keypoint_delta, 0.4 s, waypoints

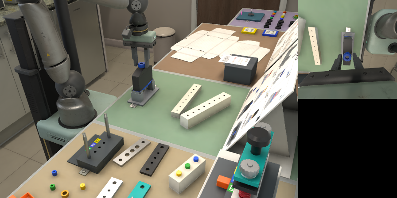R -55 479 1004, 0 100 0, -94 0 35, 33. Camera 623, -3 54 84, 100 6 0

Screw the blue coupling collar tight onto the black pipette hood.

R500500500503501523497500478
